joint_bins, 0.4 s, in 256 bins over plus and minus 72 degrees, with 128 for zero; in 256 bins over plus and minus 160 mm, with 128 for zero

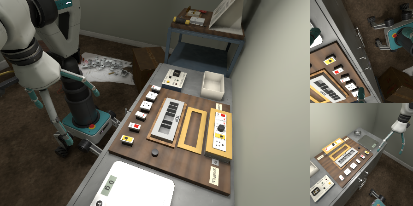R joints 74 86 -53 112 -74 102 79, 384 -356 197, -4 19 -98, -64 75 17, 175, tips 0 -96 200, 83 48 200, -83 48 200. Torso joints 271. Camera 721 -574 560, -23 69 -69, 93 37 6

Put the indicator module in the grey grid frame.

158 112 103 127 120 134 123 255 128 128 128 128 128 128 128 128 128 126
